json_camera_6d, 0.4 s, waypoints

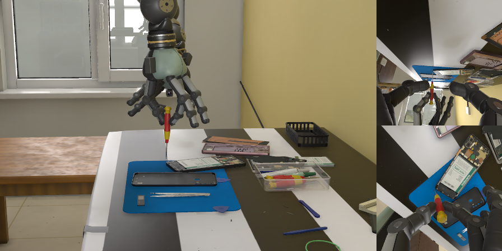R -44 -17 1172, 7 98 19, 86 4 -51, 5, tips 0 -12 144, 23 78 145, 0 11 146, -23 78 145. L -36 -36 1350, 4 84 -54, 100 -1 5, 29, tips 0 25 129, 23 -102 129, 0 -22 131, -23 -103 129. Base. Camera 1051, 0 -97 -22
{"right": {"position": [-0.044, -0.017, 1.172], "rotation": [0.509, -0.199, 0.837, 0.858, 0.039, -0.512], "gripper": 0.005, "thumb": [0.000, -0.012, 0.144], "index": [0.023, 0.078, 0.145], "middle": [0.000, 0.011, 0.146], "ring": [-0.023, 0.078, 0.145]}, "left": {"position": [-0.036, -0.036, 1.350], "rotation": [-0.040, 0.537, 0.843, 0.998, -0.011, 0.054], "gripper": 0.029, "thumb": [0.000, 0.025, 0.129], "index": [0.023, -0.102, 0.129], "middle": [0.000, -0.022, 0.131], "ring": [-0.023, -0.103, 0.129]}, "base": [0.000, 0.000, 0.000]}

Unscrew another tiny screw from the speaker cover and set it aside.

{"right": {"position": [-0.044, -0.017, 1.172], "rotation": [0.995, -0.035, 0.098, 0.102, 0.146, -0.984], "gripper": 0.000, "thumb": [0.000, 0.006, 0.135], "index": [0.023, 0.078, 0.145], "middle": [0.000, -0.019, 0.129], "ring": [-0.023, 0.078, 0.145]}, "left": {"position": [-0.036, -0.036, 1.350], "rotation": [-0.040, 0.535, 0.844, 0.998, -0.011, 0.055], "gripper": 0.029, "thumb": [0.000, 0.025, 0.129], "index": [0.023, -0.102, 0.129], "middle": [0.000, -0.022, 0.130], "ring": [-0.023, -0.102, 0.130]}, "base": [0.000, 0.000, 0.000]}
